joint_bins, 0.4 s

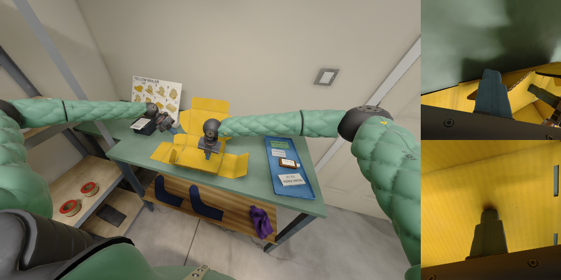R joints 88 12 -105 103 -97 68 -89, 630 196 855, 0 12 -99, 3 -99 -12, 0. L joints 95 71 -115 100 131 -54 9, 718 421 886, 3 -66 -75, 2 -75 66, 0. Torso joints 678. Base. Head 17 41. Camera 143 30 1444, 71 22 -67, 29 -96 0

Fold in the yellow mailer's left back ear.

128 128 128 127 128 128 127 0 148 129 113 182 33 155 226 0 128 128 128 127 128 128
